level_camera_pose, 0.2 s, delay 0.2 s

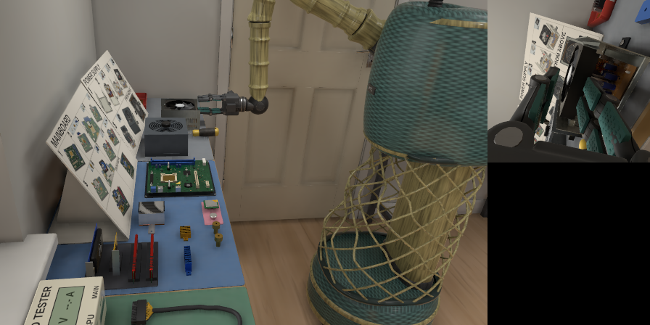R -127 553 1582, -99 3 -17, 3 100 1, 37. Base. Camera 638, 3 45 89, 100 -7 0
R468638646401503483503600501037 B500500500

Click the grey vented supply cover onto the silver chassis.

R468621639404523483522597504048
